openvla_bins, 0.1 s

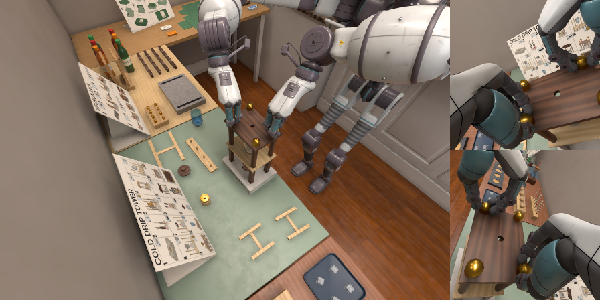R 20 -118 736, 4 56 83, 18 81 -56, 15, tips 21 41 152, 33 76 154, 8 76 153. L 169 -75 694, 5 58 81, 64 -64 42, 14, tips 22 -42 152, 34 -76 154, 8 -76 154. Base. Camera 861, -4 -58 -82

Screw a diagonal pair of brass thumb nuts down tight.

128 128 128 128 144 150 1 128 128 128 128 128 128 128 128 128 128 128 128 129 144 150 0 128 129 129 128 127 128 128 127 129 128 128 128
